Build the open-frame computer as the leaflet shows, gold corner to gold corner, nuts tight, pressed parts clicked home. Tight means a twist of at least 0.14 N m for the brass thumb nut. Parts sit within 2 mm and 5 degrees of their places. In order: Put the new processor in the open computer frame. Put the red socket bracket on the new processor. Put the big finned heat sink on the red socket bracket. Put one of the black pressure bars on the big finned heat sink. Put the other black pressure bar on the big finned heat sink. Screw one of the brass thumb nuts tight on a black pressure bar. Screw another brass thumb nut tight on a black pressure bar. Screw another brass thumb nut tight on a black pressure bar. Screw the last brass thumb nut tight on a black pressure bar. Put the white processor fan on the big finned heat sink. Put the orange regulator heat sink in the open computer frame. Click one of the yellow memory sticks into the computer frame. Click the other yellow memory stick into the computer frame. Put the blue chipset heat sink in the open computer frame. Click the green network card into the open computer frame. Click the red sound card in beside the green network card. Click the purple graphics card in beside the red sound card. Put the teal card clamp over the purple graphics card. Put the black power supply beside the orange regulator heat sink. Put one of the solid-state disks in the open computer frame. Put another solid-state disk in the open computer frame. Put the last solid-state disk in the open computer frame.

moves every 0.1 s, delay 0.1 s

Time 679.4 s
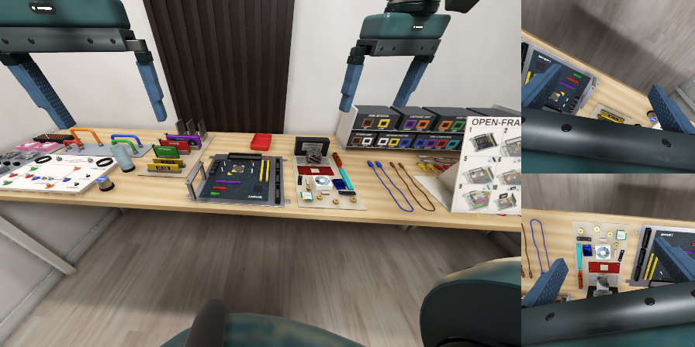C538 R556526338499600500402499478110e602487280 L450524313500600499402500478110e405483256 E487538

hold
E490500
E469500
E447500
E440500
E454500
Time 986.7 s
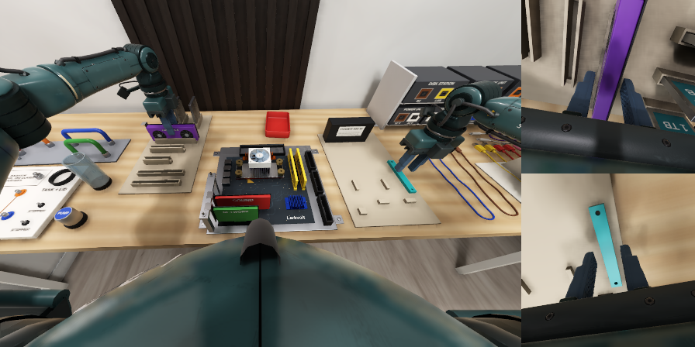C550 R612600339500600499600500504031e631543267 L426594381500600500498500600034e409533308 E500550

hold
L500500500
hold
hold
hold
L500491500
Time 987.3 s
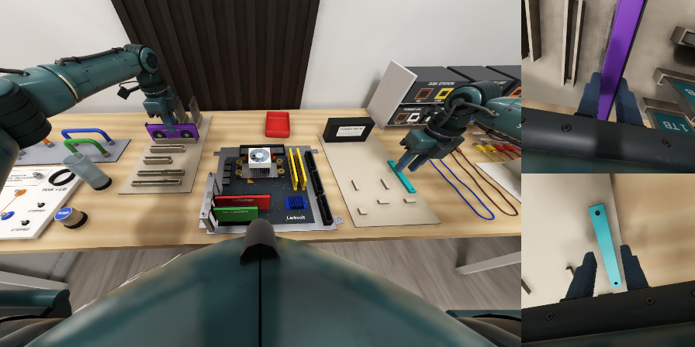C550 R612600339500600499600500504031e631543267 L426594381500600500498500600019e409533308 E500550

L500480499
L504467496
L510461492
L521463482e491478492
L531469472e488479490
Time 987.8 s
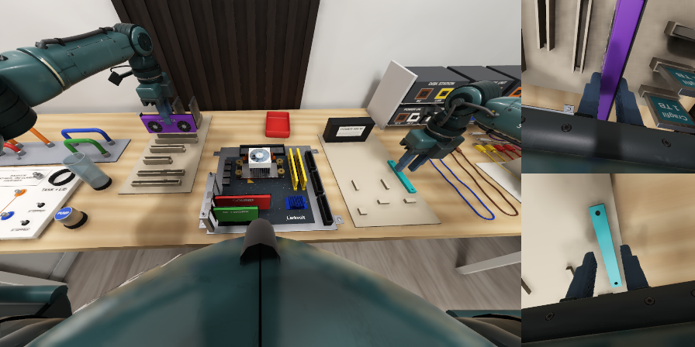C550 R612600339500600499600500504031e631543267 L428582379500600500498500600019e408528307 E500550

L536477467e488485489
L539483465e491488491
L540486464
L541487464
L541487464
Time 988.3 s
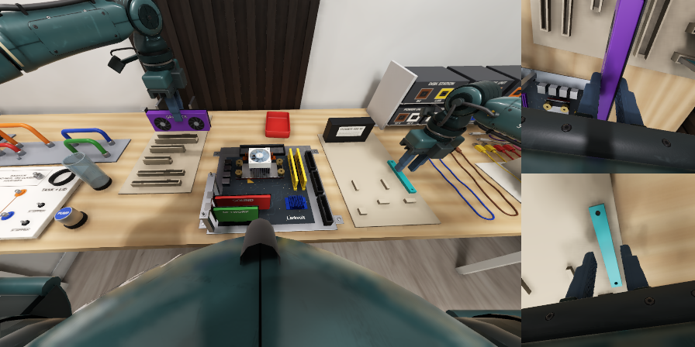C550 R612600339500600499600500504031e631543267 L448570361500600501499499600019e402519301 E500550

L541487464
L541487464e510487502
L541489463
L542492463499499500500
L542495463
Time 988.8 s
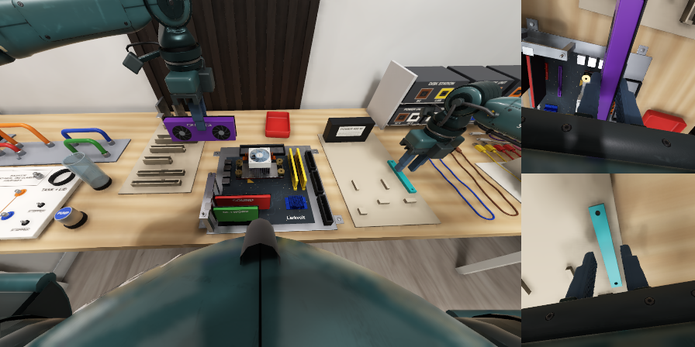C550 R612600339500600499600500504031e631543267 L470563341500600500498500600019e406514302 E500550

L542497463e522489507
L541499464e524489507
L540504465e526492508
L536513469e526497509
L523531480e517508510
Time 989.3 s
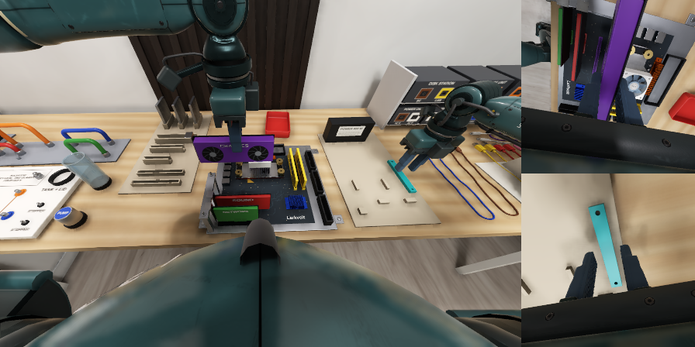C550 R612600339500600499600500504031e631543267 L492562321500600500498500600019e419508306 E500550

L509545492e507519510
L501546498e502521508
L500538500e501518506
L500527500e500512504
L500518501
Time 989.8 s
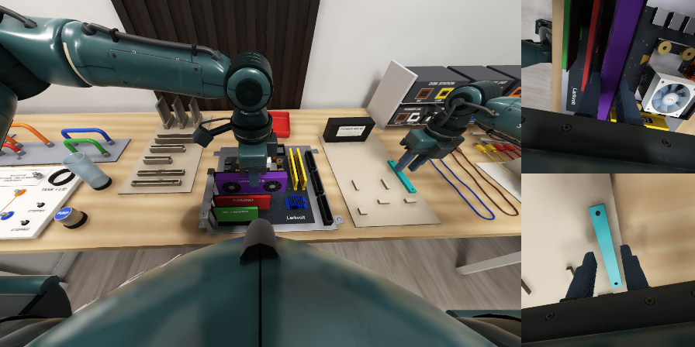C550 R612600339500600499600500504031e631543267 L498583315500600499498501600019e425516311 E500550

L500508501
L500501500
hold
hold
L497502500
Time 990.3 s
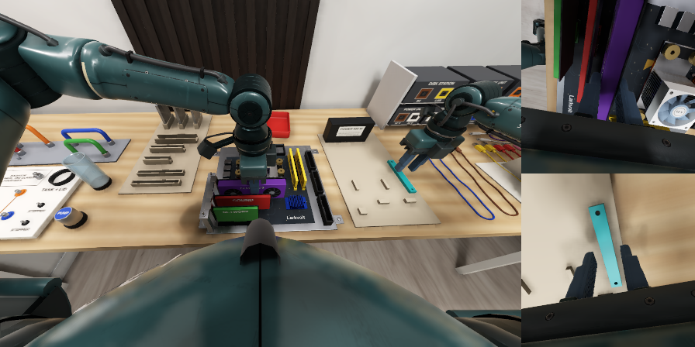C550 R612600339500600499600500504031e631543267 L498588315500600499498501600019e425519312 E500550

L495505500
L497506500
L499505500
L500504500501500500500
L500504500
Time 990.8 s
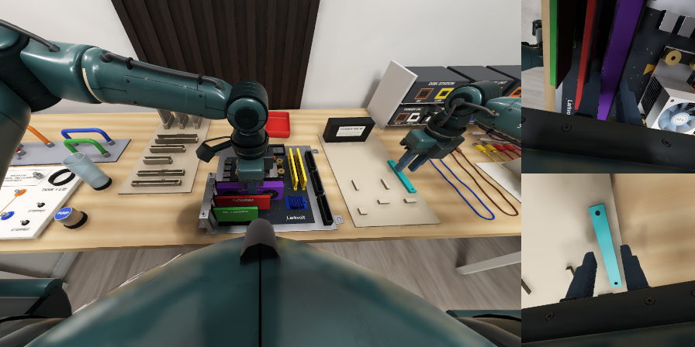C550 R612600339500600499600500504031e631543267 L497591315500600499498501600019e424520312 E500550

hold
L500502500
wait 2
L500506500
L500510500
L500515500
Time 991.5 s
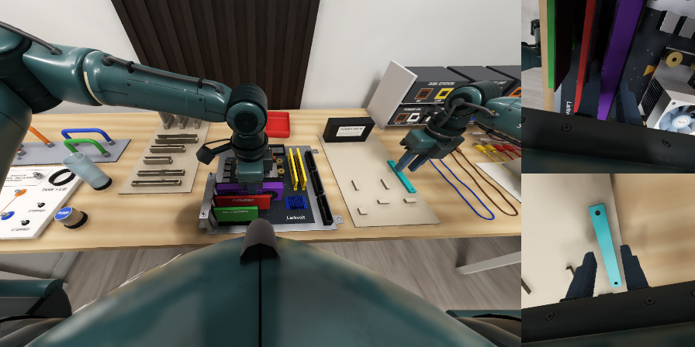C550 R612600339500600499600500504031e631543267 L497591315500600500498500600019e424521312 E500550

L500518500
L500518500
hold
L501512500
L501506500
